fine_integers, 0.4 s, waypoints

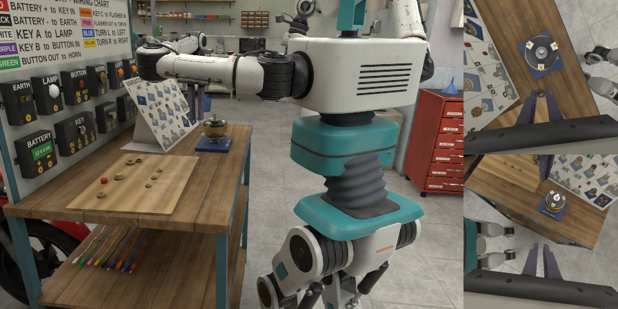R 422 -26 1089, 7 28 -96, 97 -23 1, 14. L 477 288 966, 0 1 -100, -77 -64 0, 23. Base. Camera -633 664 1264, 85 -40 -36, -42 -91 1
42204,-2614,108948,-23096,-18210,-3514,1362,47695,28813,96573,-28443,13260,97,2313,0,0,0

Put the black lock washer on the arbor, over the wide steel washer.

42188,-2629,108903,-23044,-18075,-3664,1362,51681,22246,98338,-28427,13385,64,1905,3,4,1
